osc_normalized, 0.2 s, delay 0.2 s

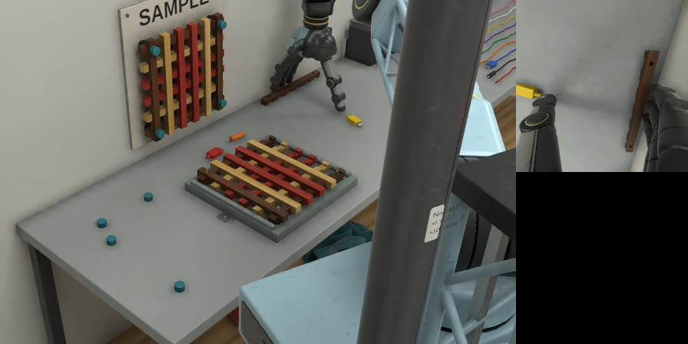R 933 -349 873, 1 0 -100, 93 38 1, 152, tips 0 -93 176, 30 91 178, 0 91 178, -30 91 178. Camera -377 513 1676, 73 -40 -56, -47 -88 2

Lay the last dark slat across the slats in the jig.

[-0.073, -0.013, 0.009, -0.016, 0.033, 0.000, -1.00, 0.000, 0.000, 0.000, 0.000, 0.000, 0.000, 0.000, 0.000, 0.000, 0.000, 0.000, 0.000]
